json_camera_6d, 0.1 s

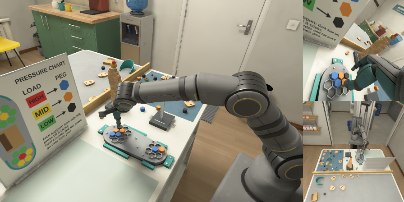R -136 77 729, -6 81 58, -38 -55 74, 21, tips 13 16 104, 13 62 105, 5 37 62. Base. Camera 596, 7 -81 -58
{"arm": {"position": [-0.136, 0.077, 0.729], "rotation": [-0.923, 0.172, -0.343, -0.379, -0.553, 0.742], "gripper": 0.021, "thumb": [0.013, 0.016, 0.104], "index": [0.013, 0.062, 0.105], "middle": [0.005, 0.037, 0.062]}, "base": [0.000, 0.000, 0.000]}

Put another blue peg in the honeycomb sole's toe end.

{"arm": {"position": [-0.135, 0.075, 0.735], "rotation": [-0.928, 0.166, -0.333, -0.367, -0.556, 0.746], "gripper": 0.021, "thumb": [0.013, 0.016, 0.104], "index": [0.013, 0.062, 0.105], "middle": [0.005, 0.037, 0.062]}, "base": [0.000, 0.000, 0.000]}
